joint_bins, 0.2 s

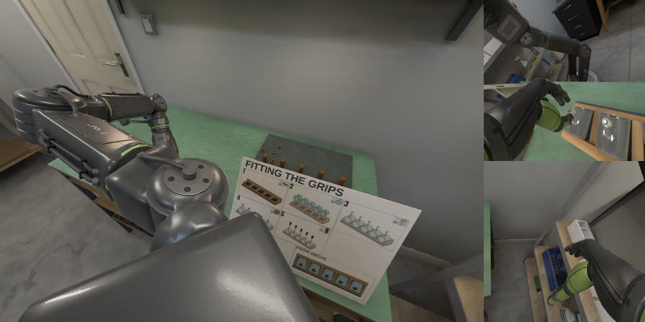R joints 123 40 -81 88 -93 97 -132, 505 -189 505, 0 0 -100, 100 0 0, 96, tips 15 -12 123, 21 106 124, 4 106 125, -13 107 122, -28 104 102. L joints 79 130 -108 83 123 -100 -150, -18 581 126, 1 -7 -100, 10 99 -6, 25, tips 15 -27 124, 24 -66 125, 7 -67 125, -10 -40 66, -22 -39 59. Torso joints 445. Base. Head 66 46. Camera 53 76 615, 28 63 -72, 91 -41 0

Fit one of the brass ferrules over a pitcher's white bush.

128 128 128 128 128 128 128 255 128 128 128 128 128 128 128 128 128 128 128 128 128 128 128 119 134 148 133 132 115 134 65 128 128 128 128 128 128 128 128 128 128 128 128 128 128 128 128 128 128 128 128 128
